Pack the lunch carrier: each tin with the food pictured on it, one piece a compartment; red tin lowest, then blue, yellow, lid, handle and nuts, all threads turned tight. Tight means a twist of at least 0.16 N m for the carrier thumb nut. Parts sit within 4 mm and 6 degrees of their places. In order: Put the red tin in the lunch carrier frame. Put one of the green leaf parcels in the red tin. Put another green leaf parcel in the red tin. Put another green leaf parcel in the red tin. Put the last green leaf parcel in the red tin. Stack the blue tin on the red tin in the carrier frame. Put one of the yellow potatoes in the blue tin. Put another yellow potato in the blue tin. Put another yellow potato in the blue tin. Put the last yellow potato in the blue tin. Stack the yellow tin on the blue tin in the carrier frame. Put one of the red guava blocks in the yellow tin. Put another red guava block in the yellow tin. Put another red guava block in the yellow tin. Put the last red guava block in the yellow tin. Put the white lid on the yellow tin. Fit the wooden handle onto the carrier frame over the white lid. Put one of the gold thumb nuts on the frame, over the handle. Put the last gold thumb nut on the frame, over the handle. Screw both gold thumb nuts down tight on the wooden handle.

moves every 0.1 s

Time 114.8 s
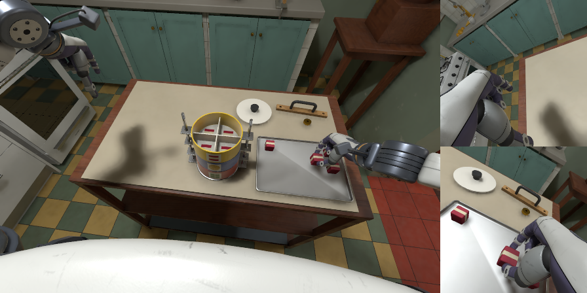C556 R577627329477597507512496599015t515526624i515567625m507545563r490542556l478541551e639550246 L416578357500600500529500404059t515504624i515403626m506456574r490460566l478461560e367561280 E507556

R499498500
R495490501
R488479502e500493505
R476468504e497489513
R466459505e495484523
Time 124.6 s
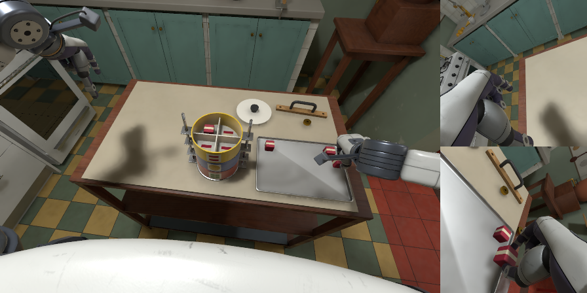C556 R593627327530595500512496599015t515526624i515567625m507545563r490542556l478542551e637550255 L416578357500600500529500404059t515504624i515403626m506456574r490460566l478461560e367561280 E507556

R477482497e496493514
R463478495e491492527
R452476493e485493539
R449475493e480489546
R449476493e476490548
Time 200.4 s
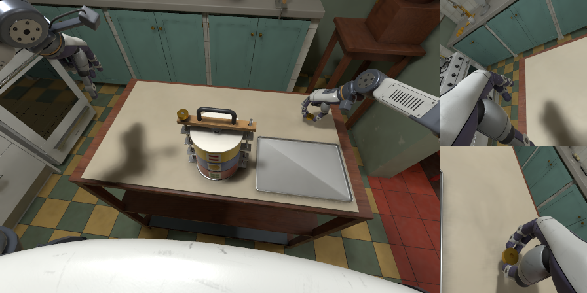C556 R586635380500600500429500571023t514526624i524564625m506565625r490543556l478541552e617564288 L416578357500600500529500404092t515511623i523395624m505413626r490460566l478461560e367561280 E507556

Lm501471502
Lm501488499
hold
hold
R498490499 L509500497500496500500t500495501i500505501m500505500
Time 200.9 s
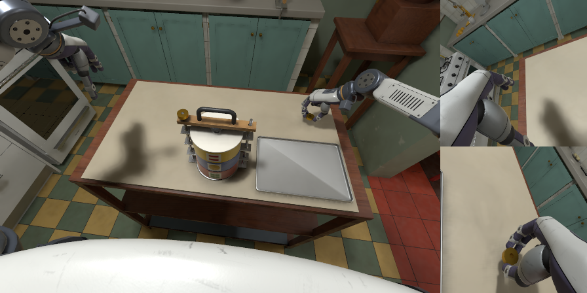C556 R586635380500600500429500571023t514526624i524564625m506565625r490543557l478541552e617564288 L416578357500600500529500404096t515512623i524394624m506394625r490460566l478461560e367561280 E507556

R494479496 L518500494500493500500t500492501
R482471488 L525500492500491500500i500506501m500505500
R470470478t501508498i499495499l500501499 L526500491500490501500t500494500i500505500m500505500
R461469473t501509498i499494499m500496499 L527500490500489500500i500505500m500505500e518504527
R460469472t501510498r500500499 L527500490499489500500t500495500i500504500m500505500e518497527
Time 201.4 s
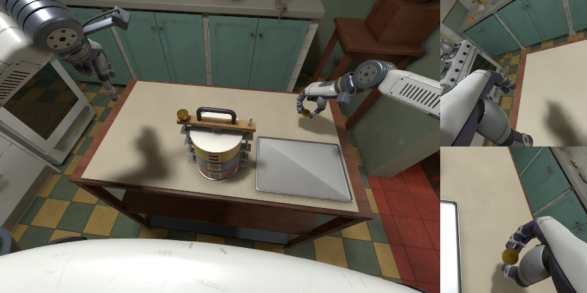C556 R573620371500600500429500571023t514526624i524564625m506564625r490543556l478542551e623556283 L429578353500600501546500411083t515502624i524404626m506403625r490460566l478461560e374565291 E507556

R459469472 L527500491499490500500i500504500m500505500e514485524
R460469472 L528501491499490500500t500494500i500504500m500505500e510472521
R460470472i499494498 L527501491500490500500i500504500m500505500e509461518
R461469472 L527501490500490500500t500494500i500504500m500505500e512457519
R460469472e500491500 L527502490500490500500i500504500m500505500e516460519
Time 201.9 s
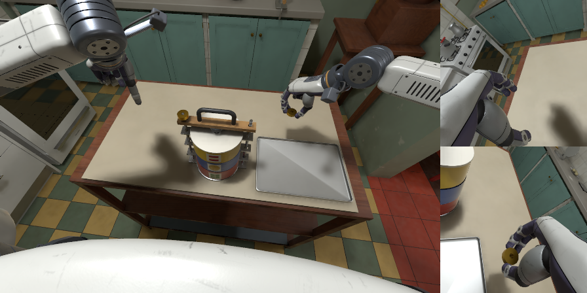C556 R555607358500600500429500571023t514526624i524564625m506564625r490543556l478542551e625546280 L441579349500600500559500419071t515495624i524410626m506410625r490460566l478461560e380551302 E507556

R460470472e496482503 L526503491499489500500t500494500i500504500m500505500e520463520
R459470472e493477506 L527503492499489500500t500496500i500504500m500505500e523466520
R459470472e491477508 L526504491500489500500t500495500i500504500m500505500e526470519
R460469472e489481510 L526503491500490500500t500496500i500504500m500505500e528473518
R460468472e487480512 L527503491500489500500t500496500i500505500m500505500e530476518
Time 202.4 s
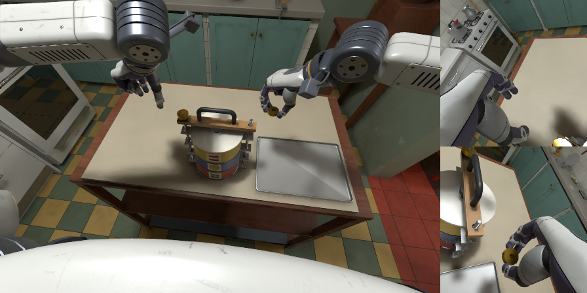C556 R534591343500600500429500571023t514526624i524564625m506564625r490543556l478542551e622536283 L455580344499600500573501432057t515488624i524416626m506417625r490460566l478461560e392534312 E507556

R460470472e484479513 L527503491499489499500t500496500i500505500m500505500e531477516
R462473474 L527503490500489500500t500496500i500505500m500505500e532481515
R472486481 L527503491500490500500t500496500i500505500m500505500e533484514
R483499488 L526504491500490500500t500496500i500505500m500505500e533487513
R493505495t501509498 L524508492499491500500t500496500i500505500m500504500e530488510
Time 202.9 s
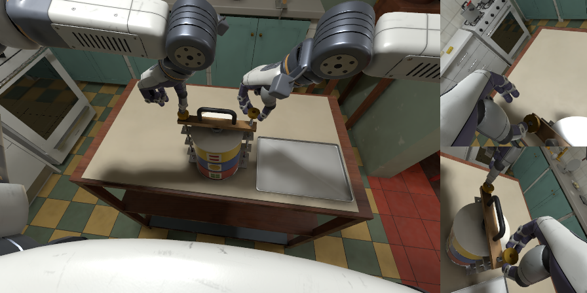C556 R518582332500600500429500571023t514526624i524564625m506564625r490543556l478542551e615528289 L470582339500600500586500448042t515482624i524424626m506426625r490460566l478461560e409525319 E507556

R498503498499500501500t501506499i499496499m500498500 L521513493499492500500i500504500e528489508
Rr500500501l500499501 L513516496m500502500e519491504
R500500501 L505515499t500494499i500504499m500504499r500499498l501500498e510490500
L500510500t500499500i500502500m500501500r500499500l501500500e504494499
Li500499500m500499500r500500501e500497499
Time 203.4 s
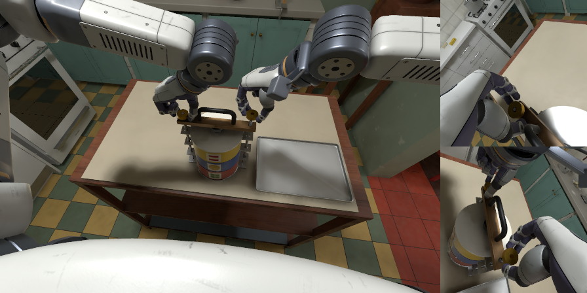C556 R518582332500600499429500571023t514526624i523564625m506564626r490543557l478541552e614529290 L474588338500600500588500453032t515477624i524429625m506430625r490460565l479461559e418520321 E507556

Li500498500l500500501
hold
hold
hold
R500503500
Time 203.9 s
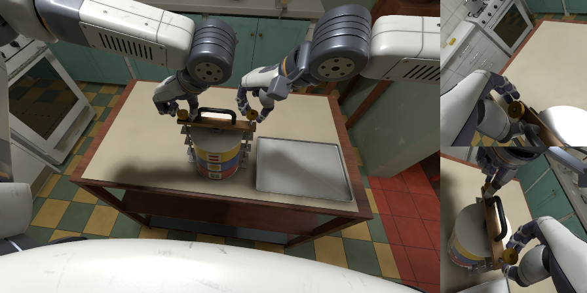C556 R518582332500600499429500571023t514526624i523564625m506564626r490543557l478541552e614529290 L474588338500600500588500453036t515479624i524428625m506428625r490460566l479461560e418520321 E507556

R500507500501500500500
R500510500
R500509500 L500500500
R500509500
R500509500
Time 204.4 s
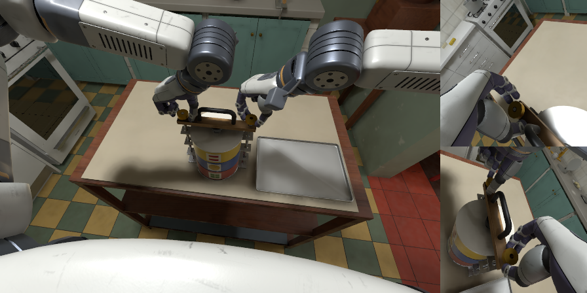C556 R518586332500600500429500571023t514526624i523564625m506564626r490543557l478541552e615531290 L474588338500600500588500453036t515479624i524428625m506428625r490460566l479461560e418520321 E507556

R500506500
hold
R500501500t500508498l501500500
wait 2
Rt501509498i500495499m500497499 Lt500495500i500504500m500505500
Rt501510498
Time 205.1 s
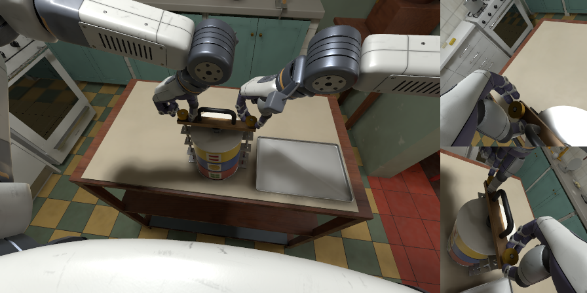C556 R518588332500600500429499571023t514526624i523564625m506564626r490543557l478541552e615532291 L474588338500600500588500453036t515479624i524428625m506428625r490460566l479461560e418520321 E507556

Rr500500499 Li500504500m500505500
Rl500501499 Lt500496500i500504500m500505500
Li500504500m500505500
Lt500501500i500504500m500505500
Lt500502500i500504500m501500500
Lt500497499i499500500m500502499
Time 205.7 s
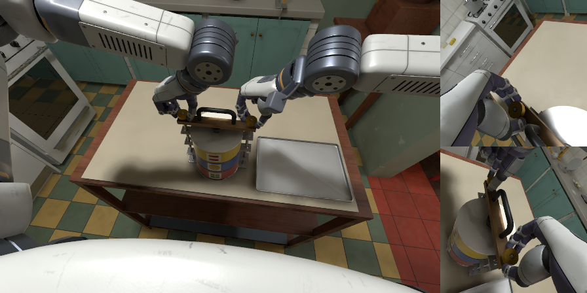C556 R518588332500600500429500571023t514526624i524563625m506564625r490543556l478542551e615532291 L474588338500600500588500453025t515475624i524435625m506436626r490460566l479461560e418520321 E507556

Lt501491498i499502499m500504498r500500498l500500498
Lt501488498i499503499m500505498r500500497
L500500500500503500500t501490498i500504499m500505498l501500497e499495498
R499502500 L500500500500509500500r500500497e497492496
L500500501500521500500i500505499r500500497l501499497
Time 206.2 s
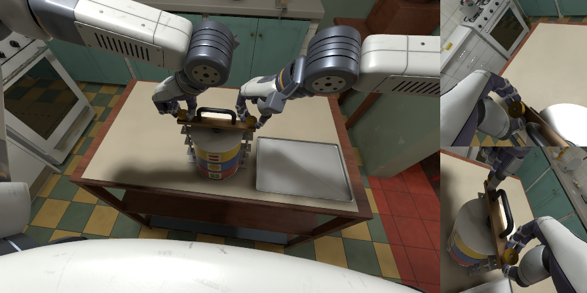C556 R518588332500600500429499571023t514526624i524563625m506564625r490543556l478542551e615532291 L474588338500600500584500446022t515473624i524435625m506436625r490460563l479461557e417518321 E507556

L500500501500538499500
R500502501500503500500 L500500501500550499500t500492498r500500497l500500498e461500483
R499502500500509500500 L500500500500554499500l500500498
R500502500500521499500 L500500500500552500500t500491498i499504499r500499497l500500498
R500502500499536499500 L501500500500552500500e450516472
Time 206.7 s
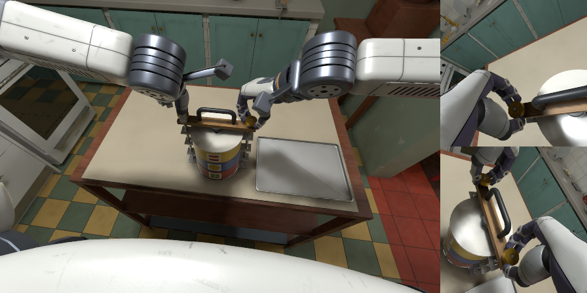C556 R518588332500600500440500580023t513526624i524563625m506564625r490543556l478542551e613531292 L474588338500600499523499403022t515473624i524435625m506436625r490460559l479460553e399520312 E507556

R500502501499547500500t503510498i499495498m500496498e472493522 L501500500500552499500r500499498l500499498
R500502501500552500500 L500500500500552499500e457518467
R501501500501551499500 L500500499501550499500
R501501500501548499500 L501500500501547499500r500499499l500499499
R501501500500546499500 L501499500500544499500
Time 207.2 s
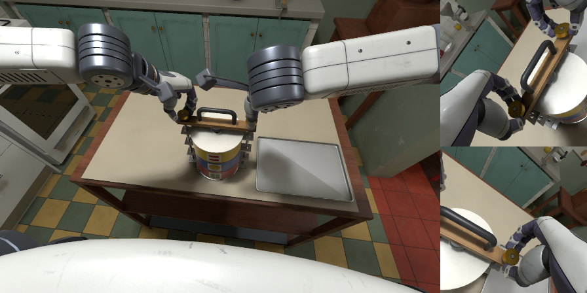C556 R518588332500600500519500598022t514526624i524563625m506564625r490543556l478542551e596527303 L474588338500600500439500420022t515473624i523435625m506436625r490459557l478459551e379529297 E507556

R501501500500547500500e455484517 L501499500500534499500e493505491
R501501500500551500500e448465509 L501499500500524499500t500493499r500499499
R501500499500553499500e450467505 L501499499500513500500t500497499i500501499m500502499r500499500
R500501499500554499500t503508498i499496499m500497499e454475503 L501499499500506500500t500500499i500499500m500499500r500501500
R500501500500542499500t501503500i499498500m500499500e466482500 Lt500502500i500497500m500497500r500501501
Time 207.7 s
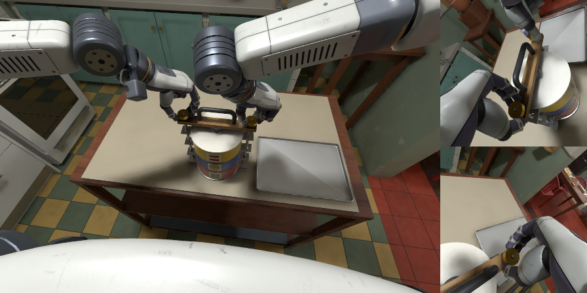C556 R518588332500600500591500541022t514527624i524563625m506565625r490543556l478542551e574515308 L475588337500600500414500449025t515474624i523434625m506435625r490458556l478458551e377530295 E507556

R500500500500527500500t500499500i500501500m500501500e477483497 Lt500504500i500495500m500495500
R500500499500509500500t500497500i500503500m500502500 L500500499
R500501499500493500500t500495500i500505500m500504500 Lm500496500l500500501
R501501500500474500500e513494495 Lm500497500r500500503l501502503
R500500501500457500500t500498500i500503500m500503500r500500501 Lr500501504l501503504
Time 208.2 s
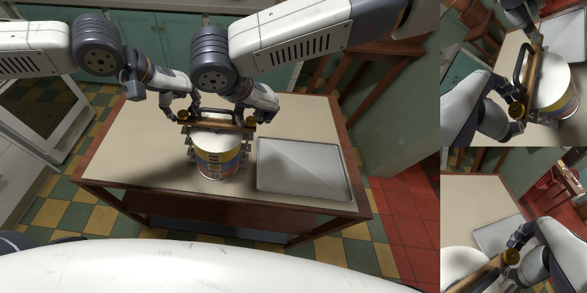C556 R518589332500600500588500548032t514522624i524568625m506569625r490543556l478542551e569510306 L474588337500600500414500448033t514477624i524429625m506429625r490459558l478459553e377531295 E507556

R500499500500448500500i500502500m500502500r500498503l500499501e537500491 L500500500500495500500r499499505l500501503
R500500499500446500500t501501500i500502500m500502500r500498506l501498505 L501500500500488500500r500501505l500501502
R501500500500451500500i500502500r500499504l500498504 L501500500500477501500r500500504l500500502e503500504
R501500500500455500500r500500502l501498506 L501501500500467501500r500501503e506507510
R500500500500456500500r500500502e542507482 L500501500500458500500r500500502l500500502e512507517
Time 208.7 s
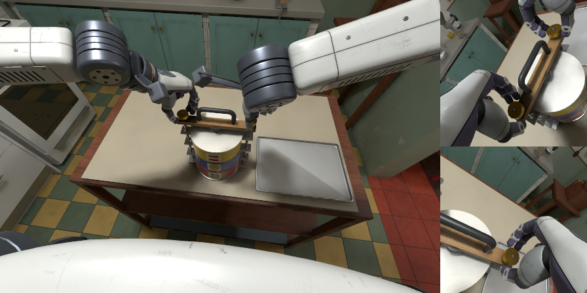C556 R518588332500600500520500598034t515522624i524571625m506571625r490541561l479539557e589511301 L474588338500600500438500422034t514478624i524429625m506428625r490460565l478461556e378531297 E507556

R500500500500453500500l501499504 L499500500500452500500
R500500500500450501500r500500502l500500502e545514477 L500500500500449500500r500500501l500500502
R501500500499450501500r500500502 L501500501500450501500
R501500500500453501500t500505500i500497500m500496500r500499503 L501500501500451501500l501500502
R500500501500464501500i500496500 L500500501499450501500e549487531
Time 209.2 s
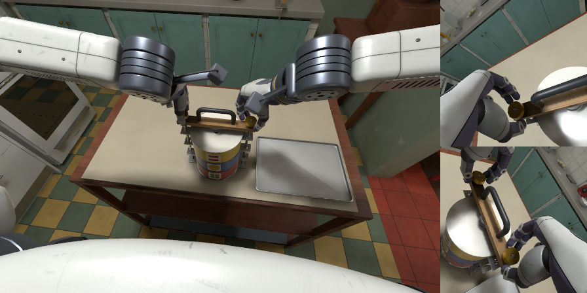C556 R518588332500600501441500580030t515525624i524569625m506569625r490540565l479539559e608518291 L474588338501600500519500402034t514478624i524429625m506428625r490460566l479461559e393528311 E507556

R500500502500477501500t500505500m500495500 L499501500499448501500t501496500i500504500m500505500e552482526
R499500501500488500500t500501500i500496500m500495500 L499500499499447501500e554467517
Rt500499500i500496500m500495500 L499500499500447501500i500504500m500505500e549470511
Rm500495500 L500499500500459501500t500500501i500504500m500505500
Rm500501500 L499500500499474501500t500501500i500504500m500505500
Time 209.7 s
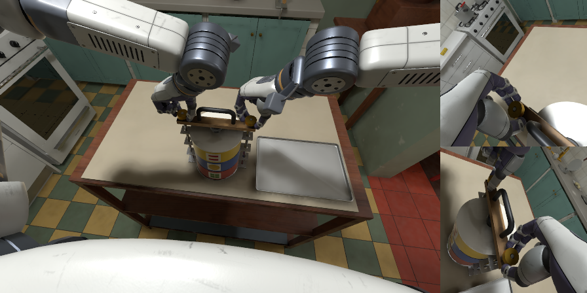C556 R517588332500600501429499570025t515525625i524565625m506564626r490540566l479539559e611520289 L474588338500600501585500447026t515475625i524434625m506434626r490460566l479461560e416517320 E507556

Rt500506499i499499500m500498499 L499500500499493501500i500504500m500501500
Rt501511498i499497499m500496498r500500498l500501498 L499500499499508500500i500504500
Rt501510498i499498499m500497499r500500497l501500497 L500500499500528500500i500502500
R500500500500501500500t501507498l501500497 L500500500500543500500t500495500m500504499r500500499l500500499e469498487
R500500500500506500500m500497499r500500497l501500498 L500501500500552500500t500493499m500505499r500500497l500500497
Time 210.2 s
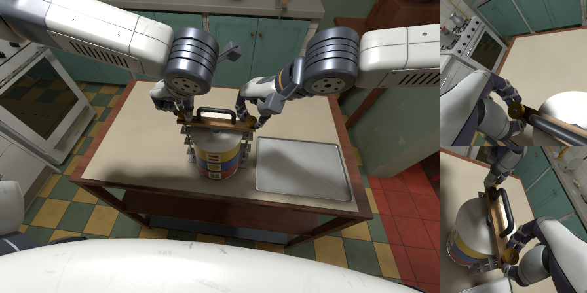C556 R518588332500600500430500571023t515526624i523565625m506564625r491540563l479539557e611520289 L474588338500600500559500419024t515475624i524436626m506436625r490460566l479461559e411517318 E507556

R500500500500513500500r500500497l500500498 L500500499500554499500t500492499i499503499
R500500500499527500500l500500498e491501509 L500500499500554499500i499504499r500500497e448513472
R499500500499541500500r500500497l500500498 L501500499500552500500t500492498i499505498m500504498r500500497l501499498
R500500500500550500500t501507499m500496499l500501498 L501500499500552500500t500491498i499506498m500505498l501499498
R500499500501551499500t502508498i500496499m500496498r499501498 L500500499500551499500r500500497l501499498e459519468
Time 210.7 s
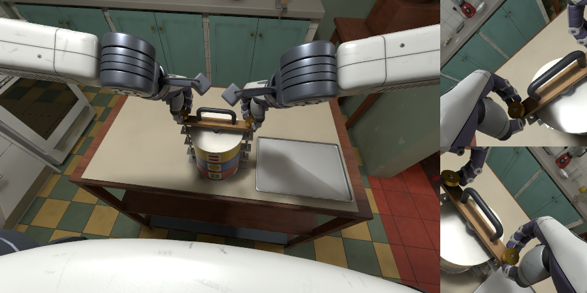C556 R518588332499600499474500597023t514527624i523565625m506564625r491540559l479540554e605519294 L474588338499600500480499402022t515474624i523436625m506436625r490460561l479460555e388524304 E507556

R499499500501549499500t502510498m499495498l500501498 L500500499500549499500r500500497l500500498
R499499500500545499500r500501498 L500499499500544499500l500500498
R500500500500544500500r500501498l500501498e456488517 L500499500500540499500r500499497l500500498
R500500500500547500500t503510498e453486514 L500499500500531499500
R500499500500551499500 L500499500500520499500t500494499i500504499m500504499
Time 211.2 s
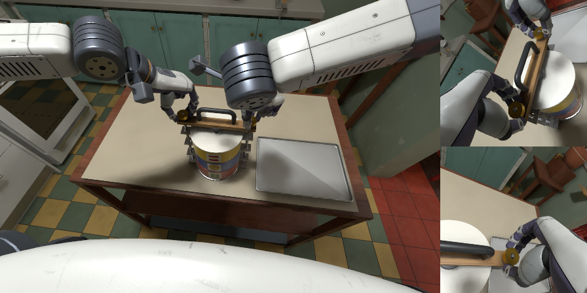C556 R518589332499600500553500585022t513527624i524564625m506563625r490541557l478541551e583513304 L474588338499600500419500441022t515474624i523436625m507437625r490459557l479460552e377530295 E507556

R500499500500554499500r500502499e458501513 L500499500500510499500t500498500i500501500m500501500r500501501
R500499500499551499500t502507499i500498500m500497499r500501500 Lt500501500i500499500m500499500l500500501
R500499500499539500500t501502500i500499500m500499500e473497504 Lt500503500i500496500m500496500
R499499500500523500500t500499500i500501500m500501500r500499500e482489499 Lt500505500i500494500m500493500r500500501
R500500500500504500500t500497500i500503500m500503500r500499500 Li500494500m500493500r500500502l500501502
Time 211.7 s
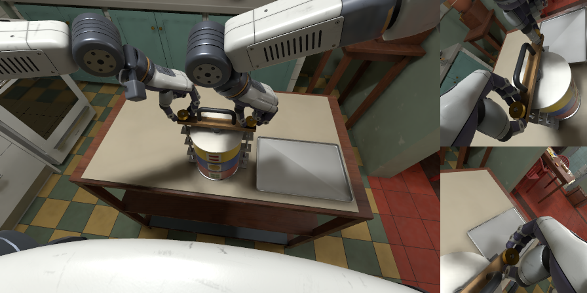C556 R518588332500600500596500528024t513526624i524565625m506564625r490542556l478541551e568512307 L474588338500600501414501448029t515477625i524432626m507433626r491460559l479460553e377531295 E507556

R500500500500488500500t501496500i500505500m500504500 L500501499t500501500i500497500r499499505l501502503
R500501500499469500500 Lm500499500l501502503
R500500500499454500500t501499500m500504500r500499502l500499501 L501501500499499501500r500500504l501501503
R500500500500448500500t501500500i500502500m500503500r500499506l501498505 L501500500499493500500r500500502l500500502
R501499500500447500500t501500500r500500505l500499504 L501500500500485500500r500500502
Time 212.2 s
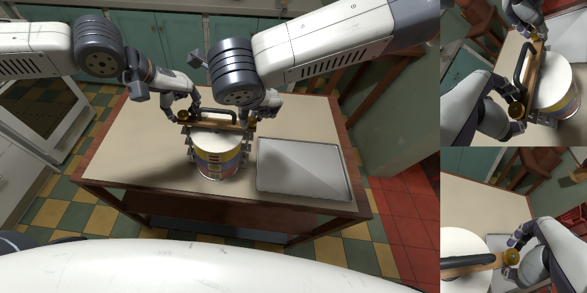C556 R518589332500600500559500580033t514523624i524570625m506570625r491540560l479540554e578510304 L474588338500600500418500443034t515478625i524429626m507429626r490460564l479462558e377530295 E507556

R500500500500452500500m501502500r500500503l500499503 L500500500500474500500r500500502l500500501e504500504
R500500500500456500500r500500502l500500502 L500500500500465501500l500500501e506506511
R500501500500456500500 L500500500500457501500
R500500500500451501500r500500502l500500502e547512477 L500501500500450500500l500499501
R501500499500450501500r500500502 L501500501500449500500
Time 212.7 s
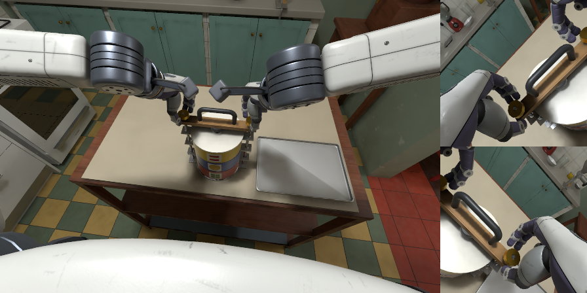C556 R518588332500600500480500598034t514522624i524571625m507572625r491540563l478539557e599514296 L474588337501600500474500404034t515478625i524429626m507429626r490460566l479461559e383530302 E507556

R502500499500451501500l500500502 L501500501500450501500
R501500500500456500500t501505500i500496500m500495500r500500502l501500502 L500500500500451501500
R499500502500467501500 L499501500500449501500e550486530
R499500502500480501500i500496500m500495500 L499501500499447501500t500494500i500506500m500506500e553478524
R500500501500491500500t500499500i500496500m500495500 L499500500499447501500e555462513
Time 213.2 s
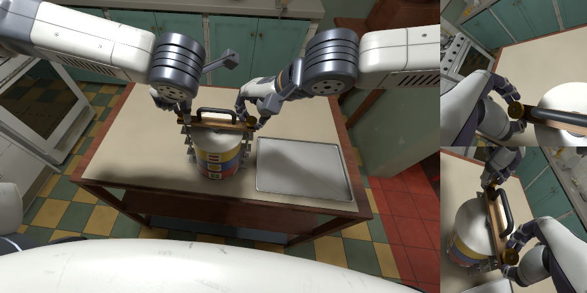C556 R518588332500600501431500572027t515525624i524567625m507567625r491540566l479539559e612520289 L474588338501600500550500413032t515477625i524430626m507430626r490460566l479461559e405523317 E507556

R500500500500497500500i500496500m500495500 L500499499499450501500i500506500m500506500e551459505
Ri500496500m500495500 L499499500500462501500t500501500i500506500m500507500e537469500
Ri500496500m499500500 L499500500499477501500t500501500i500504500m500502500
Rt500503500i499499500m500498499 Lt501495499i499502499m499504498r500500499
Rt500508498i499499499m500496498r499500499l500500499 L500500499499497500500t501488497i499502498m499505497r500500497l500500498
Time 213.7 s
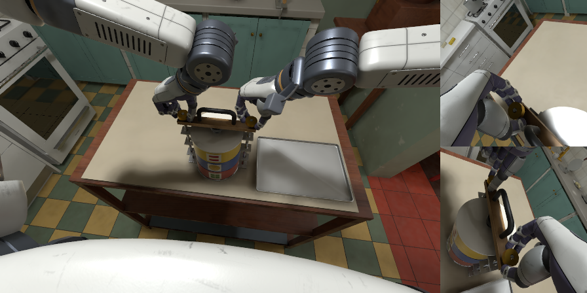C556 R518588332500600501429500570024t515524625i524563625m506564625r491540566l479539559e612520289 L474588338500600500588500453024t515475625i524437626m506436626r490460566l479461559e420511318 E507556

Rr500500497l500500497 Lt501486497i499502499l501500497
Li500504499m500505498r500500497
Rt500506499i500497500r500500497 Lt500489498m500506498r500500497l501499497
Rr500500497l501501498 L499500500500505500500r500500497
Rl501501498 L499500500500511500500i499505499r500500497l500500498
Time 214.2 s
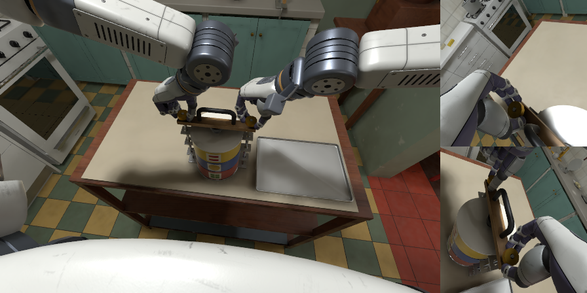C556 R518588332500600501429499571023t515525624i524563625m507564625r490540561l479540555e612520289 L474588338500600500586500449022t515473625i524436625m506436626r490460561l479460555e420511318 E507556

Ri499498499r500500497l500501498 L499500500500525500500r500500497l500500498
L499500500500541500500e472498488
R500500500499505500500r500501498l500500498 L499500500500551500500t499489497r500499498l500499498
R500500500500511500500 L500500499500554500500
R500501500500525499500e492501508 L500500499500553499500e448513475
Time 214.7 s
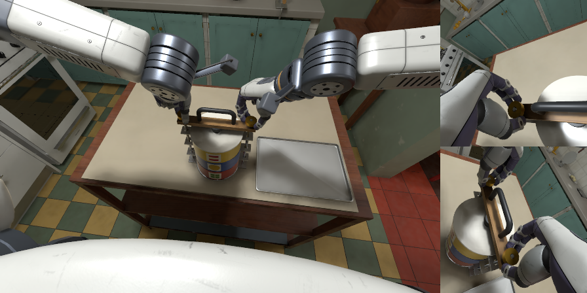C556 R518588332500600500434500575023t515526624i523564625m507564625r491541559l479541553e611520289 L474589338499600499538500407022t516473625i524436626m506436626r490459558l479459552e405512312 E507556

R500501500500539499500r499501499l500501499 L500500500500553499500r499499498l500499499
R500500500500548500500 L500499500501552499500e449520469
R500500500500551500500t501507499m499495499r499501499 L500499500501553499500
R500500500500550500500t501509498i500496499m499494498r500501499l500500499 L500499499500550499500t498490497r500498499
R500500500500545500500t501508498i500497499m499495498 L500499500500545499500e475515479
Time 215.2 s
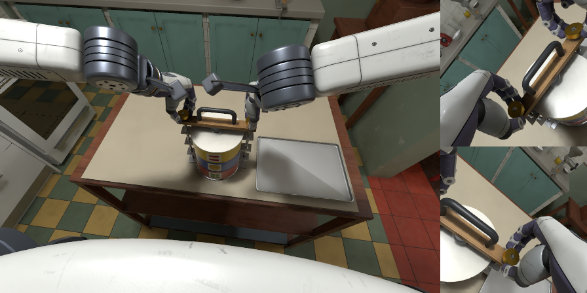C556 R518588332500600500506500600023t515526624i523563625m506564625r490542557l478541552e597516299 L474588337499600500450499413022t516472624i524436626m506435626r490458556l478458551e383522298 E507556

R500500499500542499500t501509498i500496499m500494498r500501499e458488517 L500499500500541499500
R500500499500544499500i499497499r500501499e455486514 L500499500501532499500
R500500499500550500500t501508498i499498499m500495498 L500499501500523499500t499492498i499504499m500505498
R500500500500553500500t501506499i500498500m500496499e460499513 L500499501500513499500t500496499i500502499m500502499
R500500500499553500500t501505499i500498500 Lt500501500i500499500m500499500
